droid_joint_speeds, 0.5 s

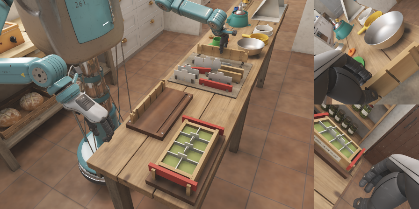R joints 33 53 -33 96 48 -60 18, 521 -348 984, 0 0 -100, 99 15 0, 22, tips 15 28 125, 24 66 126, 7 65 125. L joints 40 30 -29 56 4 -94 106, 490 484 880, 0 0 -100, 20 -98 0, 7, tips 15 -35 124, 24 -57 126, 6 -58 125. Torso joints 424. Base. Camera 968 -609 1479, -51 58 -63, 78 62 -6

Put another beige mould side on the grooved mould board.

[0.00, 0.00, 0.00, 0.00, 0.00, 0.00, 0.00, 0.77, 0.000, 0.000, 0.000, 0.000, 0.000, 0.000, 0.000, 0.000, 0.000, -0.02, 0.17, 0.04, 0.48, 0.08, -0.31, -0.19, 1.00, 0.000, 0.000, 0.000, 0.000, 0.000, 0.000, 0.000, 0.000, 0.000, 0.000, 0.000, 0.000, 0.000]
